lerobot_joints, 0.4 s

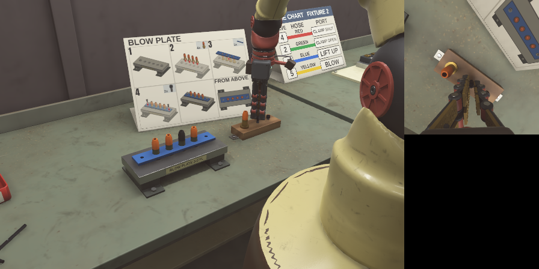R joints 50 38 32 67 0 42 -69, 466 -521 922, 0 -1 -100, 33 -95 1, 8. Torso joints 337. Base. Camera 34 384 1392, 51 -71 -49, -81 -58 0
{"j1.pos": 50.0, "j2.pos": 38.2, "j3.pos": 32.1, "j4.pos": 67.5, "j5.pos": -0.4, "j6.pos": 41.8, "j7.pos": -68.8, "grip.pos": 6, "t1.pos": 337.3, "forward.pos": 0.0, "left.pos": 0.0, "turn_left.pos": 0.0}

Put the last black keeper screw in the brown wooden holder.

{"j1.pos": 50.0, "j2.pos": 39.1, "j3.pos": 32.2, "j4.pos": 66.9, "j5.pos": -0.4, "j6.pos": 41.3, "j7.pos": -68.8, "grip.pos": 0, "t1.pos": 337.3, "forward.pos": 0.0, "left.pos": 0.0, "turn_left.pos": 0.0}
